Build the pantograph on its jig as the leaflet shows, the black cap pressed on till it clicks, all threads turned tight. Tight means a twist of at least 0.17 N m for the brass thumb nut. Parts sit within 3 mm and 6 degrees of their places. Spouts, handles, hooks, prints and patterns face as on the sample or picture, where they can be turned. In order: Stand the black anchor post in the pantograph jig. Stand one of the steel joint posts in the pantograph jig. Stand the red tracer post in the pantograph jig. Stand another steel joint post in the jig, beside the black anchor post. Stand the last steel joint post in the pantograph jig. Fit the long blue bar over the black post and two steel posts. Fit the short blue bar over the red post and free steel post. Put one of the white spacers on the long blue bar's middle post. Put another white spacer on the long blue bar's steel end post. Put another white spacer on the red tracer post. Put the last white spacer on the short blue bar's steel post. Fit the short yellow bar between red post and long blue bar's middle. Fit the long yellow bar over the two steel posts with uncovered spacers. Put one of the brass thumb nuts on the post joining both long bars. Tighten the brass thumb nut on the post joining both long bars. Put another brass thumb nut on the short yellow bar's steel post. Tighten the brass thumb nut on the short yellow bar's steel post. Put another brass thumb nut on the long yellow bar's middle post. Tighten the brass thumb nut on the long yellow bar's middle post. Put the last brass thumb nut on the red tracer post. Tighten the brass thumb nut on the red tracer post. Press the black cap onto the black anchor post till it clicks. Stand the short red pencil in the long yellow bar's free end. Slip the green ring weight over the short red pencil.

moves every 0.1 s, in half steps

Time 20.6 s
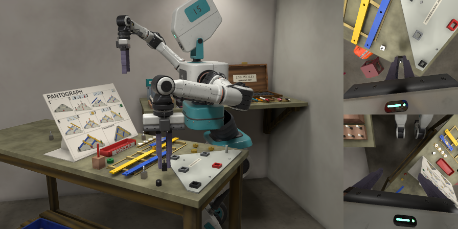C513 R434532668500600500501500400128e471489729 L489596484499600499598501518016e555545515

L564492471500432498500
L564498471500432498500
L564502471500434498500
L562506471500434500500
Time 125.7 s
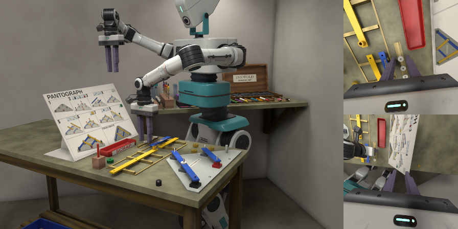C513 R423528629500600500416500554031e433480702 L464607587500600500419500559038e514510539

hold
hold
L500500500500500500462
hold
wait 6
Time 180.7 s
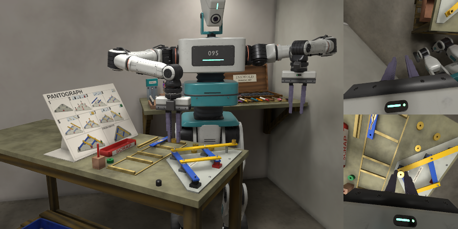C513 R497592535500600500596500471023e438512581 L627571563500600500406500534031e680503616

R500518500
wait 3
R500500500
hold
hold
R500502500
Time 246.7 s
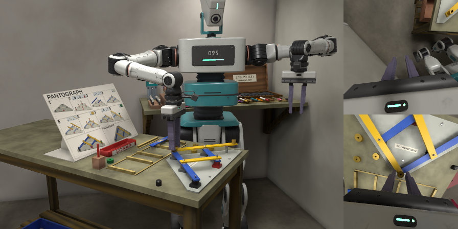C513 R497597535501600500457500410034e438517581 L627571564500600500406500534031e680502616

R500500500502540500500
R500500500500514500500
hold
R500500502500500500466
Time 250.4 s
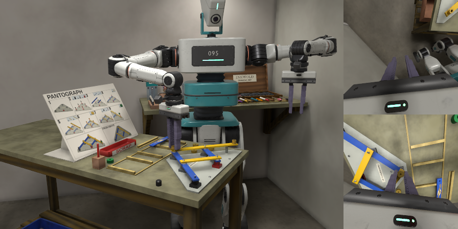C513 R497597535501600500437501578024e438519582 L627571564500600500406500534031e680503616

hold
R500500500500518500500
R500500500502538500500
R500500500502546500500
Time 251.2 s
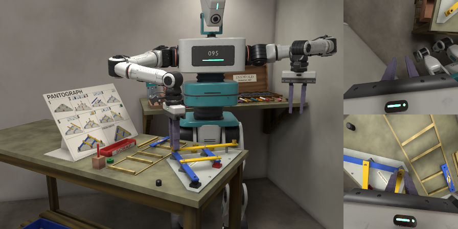C513 R497597535501600500467500594024e438519582 L627571564500600500406500534031e680503616

hold
R500500500500502500510
hold
hold
hold
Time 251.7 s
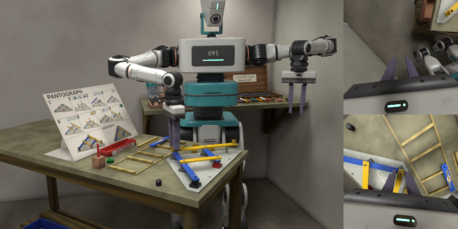C513 R497597535501600500468500595034e438519582 L627571564500600500406500534031e680503616

R500500500
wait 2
R500484500
R502470502500496500503
R513466511500476500500
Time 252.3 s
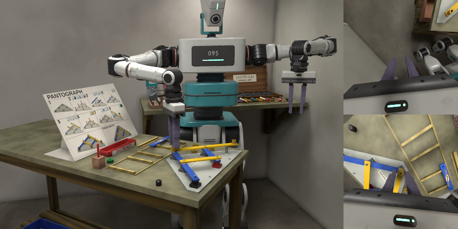C513 R497595535501600500468500595034e438518582 L627571563500600500406500534031e680503616

R524472520500454500500
R530480528500440500500e508486493
R532490530500436500500e508488493
R534496529500434500500
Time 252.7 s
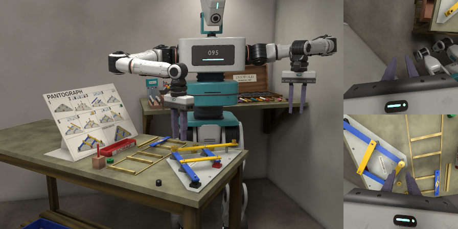C513 R502590540501600500436501577037e439515581 L627571563500600500406500534031e680502616

R534498529500434500504
R534500531500434500500
R532504532500434500500
R532510530500434500500
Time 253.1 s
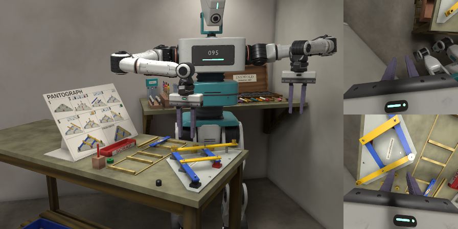C513 R510590548500600500405500531041e442516579 L627571564500600500406500534031e680502616

R532518530500436500500
R530534528500440500500
R526548524500450500503
R517548515500470500500
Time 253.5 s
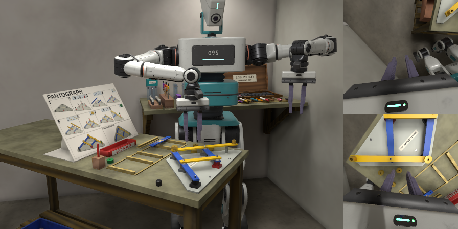C513 R517597554500600500401500487041e446519576 L627571564500600500406500534031e680502616

R506536506500488500500
R500520500
hold
hold
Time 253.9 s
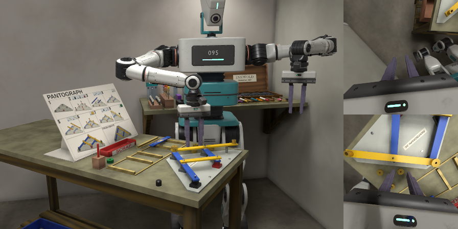C513 R518602554500600500402500482044e447522576 L627571564500600500406500534031e680502616

hold
R500500500
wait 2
R500512500500506500500e502496498
R500524500500510500500e504502498
R500530500500508500500e504514500
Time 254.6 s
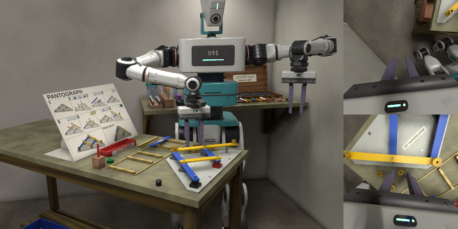C513 R518604554500600500401500485044e447522576 L627571564500600500406500534031e680503616

R500532500
R500522500
hold
hold
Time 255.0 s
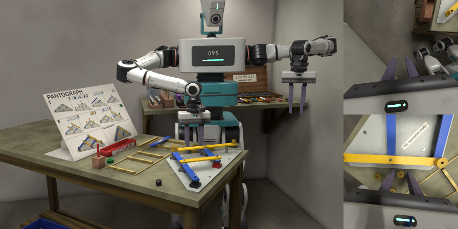C513 R518609554500600500401500487044e448524576 L627571564500600500406500534031e680503616

R500498500500500500460
R500500500500500500460
R500500500500500500460
hold
R500500500500500500464
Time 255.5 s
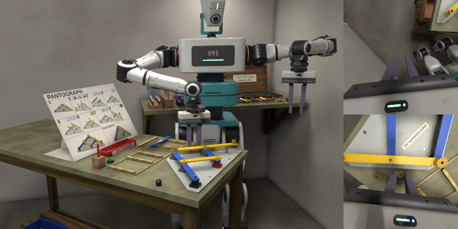C513 R518609554500600500401500487024e448524576 L627571564500600500406500534031e680503616

hold
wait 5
R500482498
R500460496500498500500
R497436488500490500500
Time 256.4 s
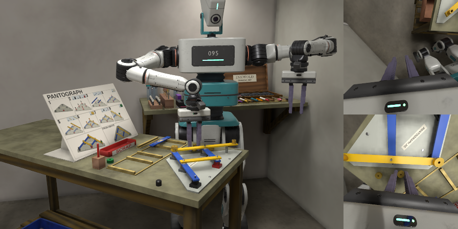C513 R518605554500600500401500487024e447522576 L627571564500600500406500534031e680503616

R492422475500478500500
R486426447500458500500
R480444425500440500500
R478466415500430500500
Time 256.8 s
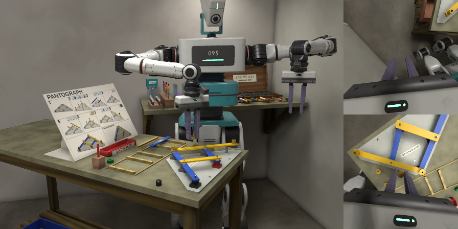C513 R515590543500600500409500458024e447515575 L627571564500600500406500534031e680503616

R477484413500428500500
R477494411498428500500
R475500412498428500500
R475502412498428500500
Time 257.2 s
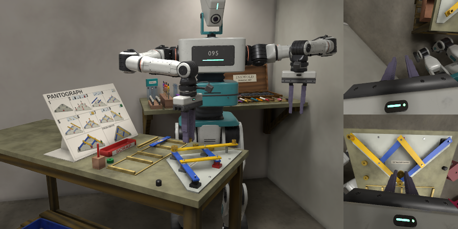C513 R509588524500600501444501417024e452514572 L627571564500600500406500534031e680503616

R477506413498428500500
R480512419496432500500
R483518429496440500500
R488524453498462500500
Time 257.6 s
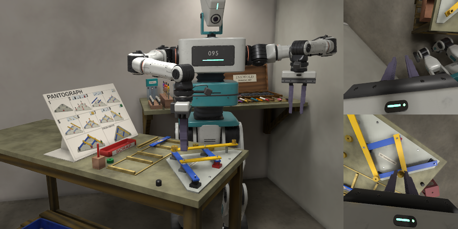C513 R505590507501600500490501401024e462516568 L627571564500600500406500534031e680503616

R494530478498482502500
R500522494
hold
hold
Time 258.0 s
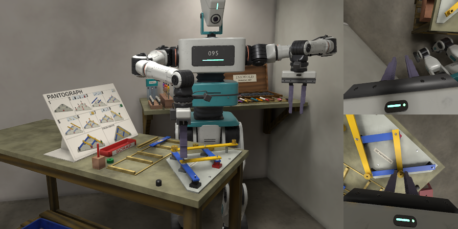C513 R504594504500600500498500400024e465518568 L627571564500600500406500534031e680503616

hold
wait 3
R498502500
R498508500500500498500
R500512502
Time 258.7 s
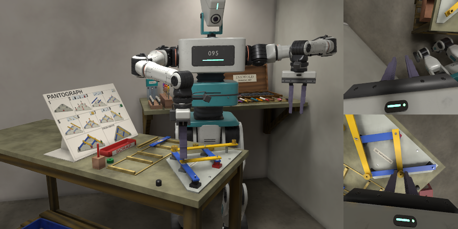C513 R504595504500600500498500400024e465518568 L627571564500600500406500534031e680503616

R500512502
R500510500
R500510500
R500508500
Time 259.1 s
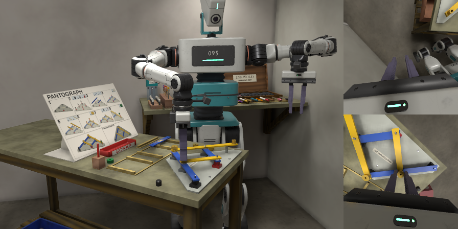C513 R504597504501600500498500400024e465519568 L627571564500600500406500534031e680503616

R500506500
hold
hold
R500506500500542500500
R500506500500584500500
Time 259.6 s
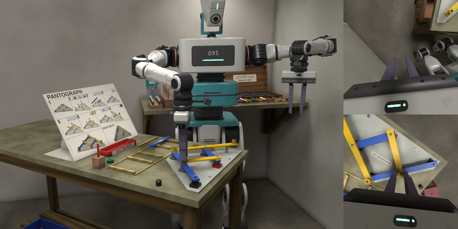C513 R504597504500600500477500403024e465519568 L627571564500600500406500534031e680503616

R500506500500600500500
R500506500500602500500
R500506500500602500500
R500506500500602500500
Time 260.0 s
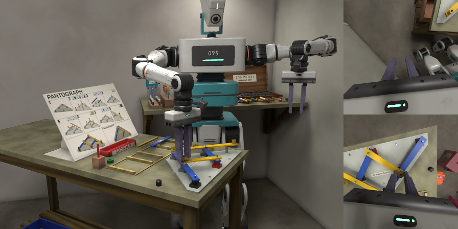C513 R504597504500600500416500445024e465520568 L627571564500600500406500534031e680503616

R500506500500602500500
R500506500500602500500e500496500
R500506500500602500500
R500506500500602500500
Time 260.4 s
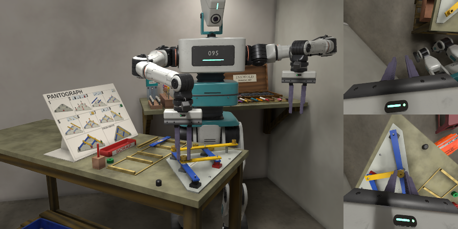C513 R504597504500600500402500518024e465519568 L627571564500600500406500534031e680503616

R500506500500602500500
R500506500500602500500
R498506500500602500500
R498506500500600500500
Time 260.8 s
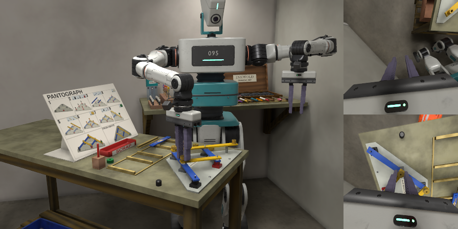C513 R504597504500600500441500581024e465519568 L627571564500600500406500534031e680503616

R498506500500600500500
R500506500500602500500
R500506500500602500500
R498506500500602500500
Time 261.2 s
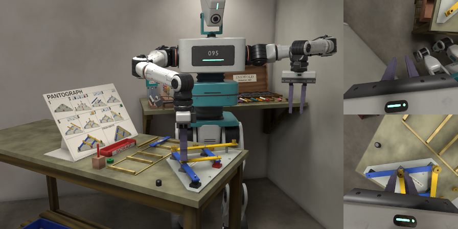C513 R504597504500600500512500599024e465519568 L627571564500600500406500534031e680503616

R498506500500602500500
R498506500502596500510
R498506500502560500500
R500506500500522500500
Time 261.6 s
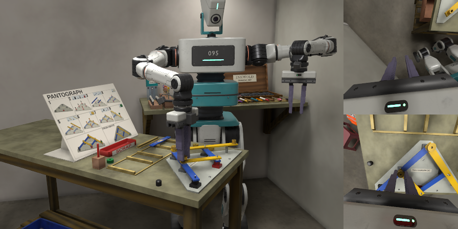C513 R504597504501600500562500579024e465520568 L627571564500600500406500534031e680503616

hold
hold
R500500500
hold
hold
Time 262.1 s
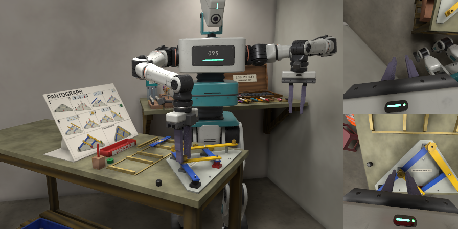C513 R504598504500600500562500578034e465520568 L627571564500600500406500534031e680503616

R500500500500456500500
R500500500500414500500
R500500500500398500500
R500500500500396500500
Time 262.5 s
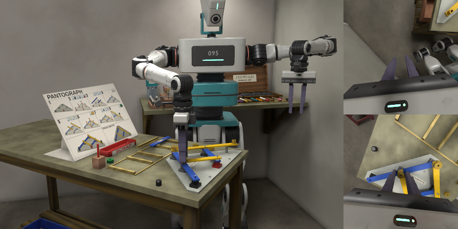C513 R504598504500600500506500600034e465520568 L627571564500600500406500534031e680503616

R500500500498396500500
R500500500498396500500
R500500500500396500500
R500500500500396500500
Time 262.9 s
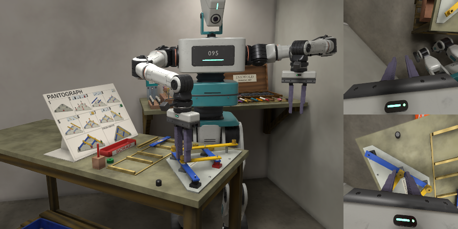C513 R504598504500600500434500575034e465520568 L627571564500600500406500534031e680503616

R502500500500396500500
R500500500498396500500
R500500500498396500500
R498500500500396500500
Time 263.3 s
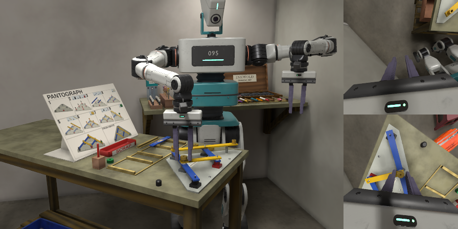C513 R504598504500600500400500507034e465520568 L627571564500600500406500534031e680503616

R500500500500396500500
R502500500500396500500
R500500500500396500500
R500500500500396500500
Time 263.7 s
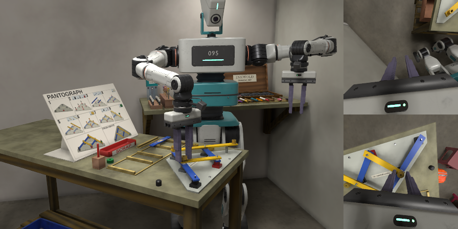C513 R504598504500600500425500434034e465520568 L627571564500600500406500534031e680503616

R500500500500396500500
R500500500500394500500
R500500500500394500500
R500500500500396500500
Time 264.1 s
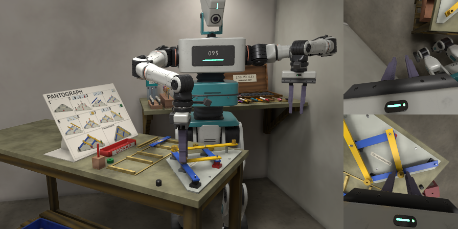C513 R504598504500600500494500400034e465520568 L627571564500600500406500534031e680503616

R500500500498396500500
R500500500498396500500
R500500500500396500500
R500500500500404500500
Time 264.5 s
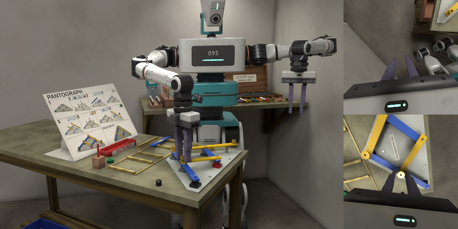C513 R504598504500600500559499419034e465520568 L627571564500600500406500534031e680503616

R500500500500440500500
R500500500500478500500
hold
R500500500500500500484
hold
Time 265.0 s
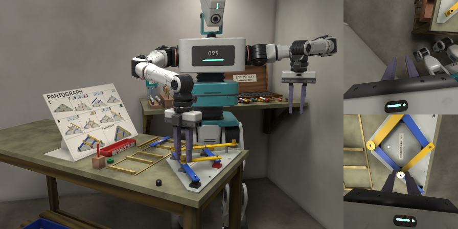C513 R504598504501600500578499438034e465520568 L627571564500600500406500534031e680503616

hold
hold
hold
hold
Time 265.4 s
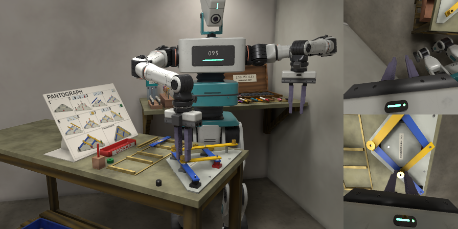C513 R504598504501600500578499438025e465520568 L627571564500600500406500534031e680503616

R500500500500508500500
R500500500500544500500
R500500500500582500500
R500500500500598500500
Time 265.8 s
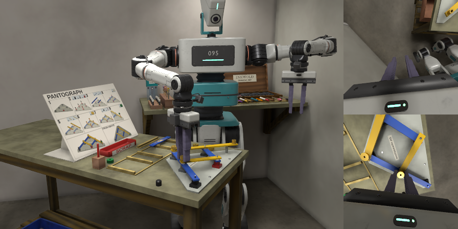C513 R504598504500600500555499416025e465520568 L627571564500600500406500534031e680503616

R500500500502602500500e506496498
R500500500502604500500
R500500500500602500500
R498500500500602500500
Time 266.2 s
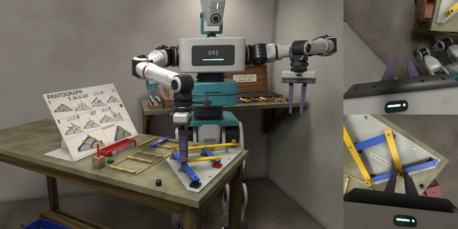C513 R504598504501600500472500404025e465519568 L627571564500600500406500534031e680502616

R498500500500604500500
R498500500500604502500
R500500500500602502500
R500500500500602500500
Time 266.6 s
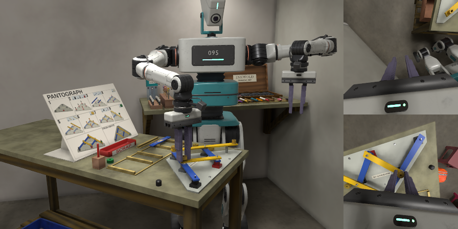C513 R504598504500600500413500451025e465520568 L627571564500600500406500534031e680502616

R500500500500602500500
R500500500500602500500
R500500500500604500500
R498500500500604500500
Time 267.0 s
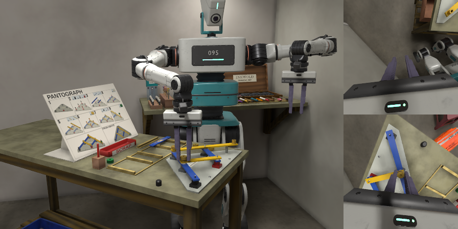C513 R504598504501600500404501527025e465520568 L627571564500600500406500534031e680502616

R498500500500602500500
R498500500500602502500
R500500500502604502500e504490500
R500500500502604500500
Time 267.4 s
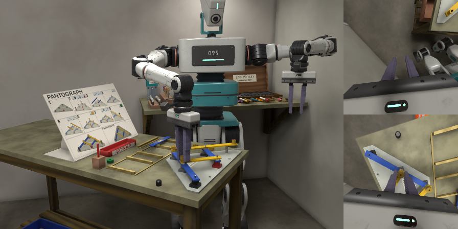C513 R504598504501600500442501581025e465519568 L627571564500600500406500534031e680502616

R500498500500602500500
R500498500500602500500
R500498500500602500500
R498498500502604500500
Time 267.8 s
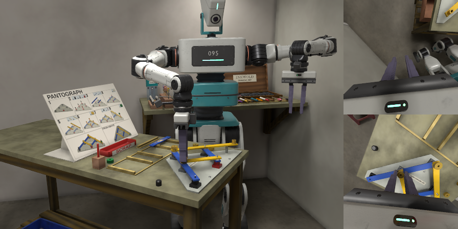C513 R504598504501600499524500597025e465519568 L627571563500600500406500534031e680503616

R498498500502596500510
R500500500500560500500
hold
hold
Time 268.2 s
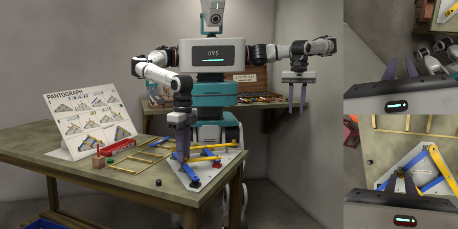C513 R504598504501600500557500582034e465519568 L627571564500600500406500534031e680503616

hold
hold
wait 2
R500500500500456500500
R500500500500412500500
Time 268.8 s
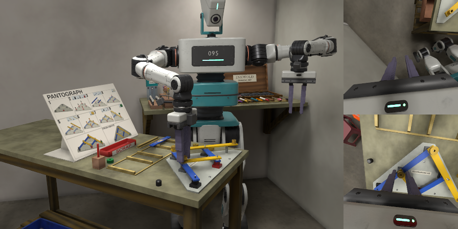C513 R504598504501600500546500589035e465519568 L627571564500600500406500534031e680503616

R500500500500394500500
R500500500500394500500
R500500500500394500500
R500500500498392500500
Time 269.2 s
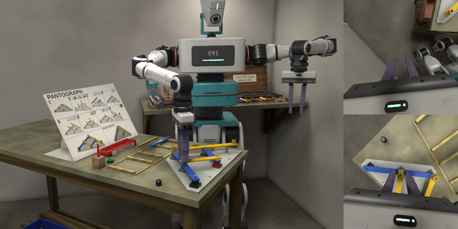C513 R504598504501600500469500595035e465519568 L627571564500600500406500534031e680503616

R500500500498392500500
R500500500498394500500
R500500500500394500500
R500500500500392500500
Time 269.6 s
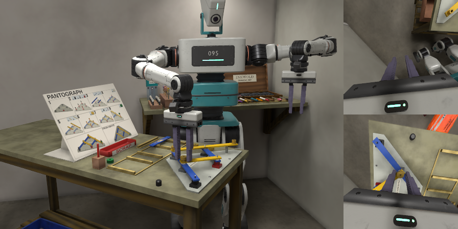C513 R504598504501600500410501543035e465519568 L627571564500600500406500534031e680503616

R500500500500392500500
R500500500498394500500
R500500500498394500500
R500500500500394500500
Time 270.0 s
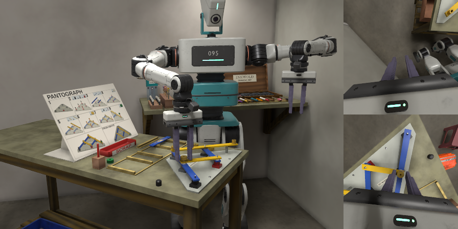C513 R504598504501600500406500465035e465519568 L627571564500600500406500534031e680503616

R500500498500394500500
R500500500500392500500
R500500500500392500500
R500500500500394500500
